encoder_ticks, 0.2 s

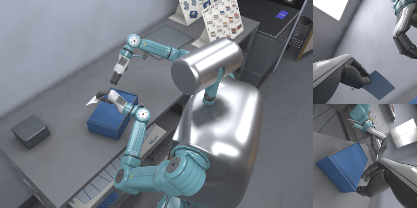R joints 60 45 -36 83 -86 79 105, 562 -248 141, 34 10 -93, -4 100 9, 25, tips 15 27 125, 21 66 125, 5 67 125. L joints 47 1 -74 96 120 76 -101, 547 -71 186, 92 -3 -40, -40 1 -92, 0, tips 16 -41 124, 21 -52 126, 4 -53 125. Torso joints 328. Base. Camera 14 615 1040, 24 -64 -73, -93 -37 2
2734,2555,1640,2989,1067,2947,3246,25,15,27,125,21,66,125,5,67,125,2587,2065,1204,3135,3414,2915,901,0,16,-41,124,21,-52,126,4,-53,125,328,0,0,2048

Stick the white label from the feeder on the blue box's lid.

2734,2555,1640,2990,1067,2947,3246,25,15,27,125,21,66,125,5,67,125,2607,1975,1124,3067,3409,3025,915,0,17,-51,121,20,-43,123,5,-50,123,328,0,0,2048
